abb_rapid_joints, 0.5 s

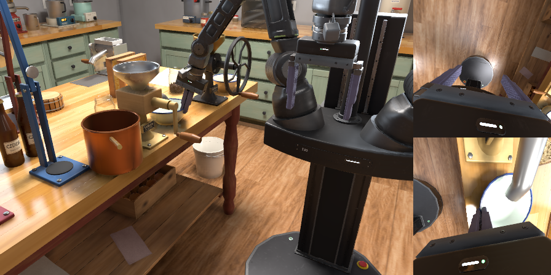R joints 51 -12 -37 136 -15 17 -87, 72 -585 925, 5 -30 -95, 16 -94 30, 3. L joints -70 19 -34 97 -6 79 38, 390 -15 1154, 0 0 -100, 0 -100 0, 110. Torso joints 591. Camera 1106 127 1427, -77 -45 -45, -51 86 0
T_ROB_R: MoveAbsJ [51.0,-11.7,-36.6,135.6,-14.5,16.7,-87.2], vmax, fine, tool0;
T_ROB_R: g_MoveTo 2.8;
T_ROB_L: MoveAbsJ [-70.1,18.8,-34.2,96.9,-5.7,79.4,37.9], vmax, fine, tool0;
T_ROB_L: g_MoveTo 110.0;
Set_torso [591.0];

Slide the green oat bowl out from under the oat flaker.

T_ROB_R: MoveAbsJ [40.1,7.2,-55.8,114.8,26.1,26.0,-123.9], vmax, fine, tool0;
T_ROB_R: g_MoveTo 0.3;
T_ROB_L: MoveAbsJ [-70.2,18.9,-34.2,96.9,-5.7,79.5,38.0], vmax, fine, tool0;
